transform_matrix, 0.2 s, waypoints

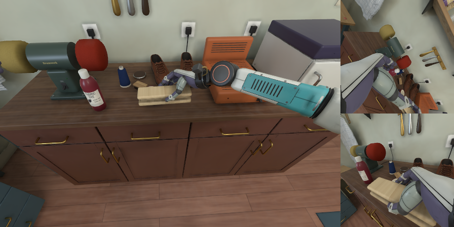R 540 169 111, -37 63 -68, 81 58 10, 55, tips 13 12 123, 21 84 123, 3 79 123, -13 80 119, -28 78 107. L 282 443 329, 84 -52 -12, -43 -79 43, 93, tips 15 10 122, 21 -103 119, 4 -105 123, -13 -106 119, -28 -101 98. Camera 134 24 448, 66 20 -73, 30 -96 0
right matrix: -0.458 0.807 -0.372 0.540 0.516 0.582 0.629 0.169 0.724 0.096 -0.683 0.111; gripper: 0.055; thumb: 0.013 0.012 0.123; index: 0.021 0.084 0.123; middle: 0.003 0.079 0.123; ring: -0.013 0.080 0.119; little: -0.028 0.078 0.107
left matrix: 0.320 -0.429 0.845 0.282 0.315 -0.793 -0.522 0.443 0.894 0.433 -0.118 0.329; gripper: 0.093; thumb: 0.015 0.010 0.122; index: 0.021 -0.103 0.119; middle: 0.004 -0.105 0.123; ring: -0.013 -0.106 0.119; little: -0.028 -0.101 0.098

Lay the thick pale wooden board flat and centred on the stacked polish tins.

right matrix: -0.458 0.807 -0.373 0.562 0.514 0.583 0.630 0.202 0.725 0.097 -0.682 0.123; gripper: 0.040; thumb: 0.018 0.042 0.115; index: 0.021 0.063 0.121; middle: 0.004 0.073 0.121; ring: -0.012 0.076 0.119
left matrix: 0.320 -0.429 0.845 0.282 0.315 -0.793 -0.522 0.444 0.894 0.433 -0.118 0.328
